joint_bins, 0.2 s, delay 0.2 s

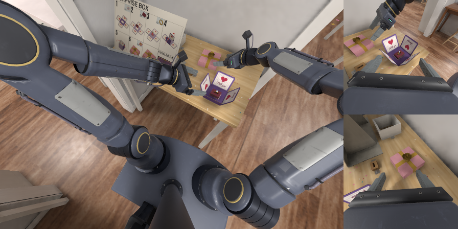R joints 4 47 26 80 0 29 126, 630 16 99, 37 65 -66, 87 -50 0, 86. L joints 11 3 15 135 81 26 53, 404 74 141, 52 -69 -50, -80 -60 -1, 106. Torso joints 400. Base. Camera 27 26 591, 38 18 -91, 42 -91 0

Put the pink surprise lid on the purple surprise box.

118 137 120 115 128 126 137 171 128 128 128 128 128 128 128 246 128 128 128 128
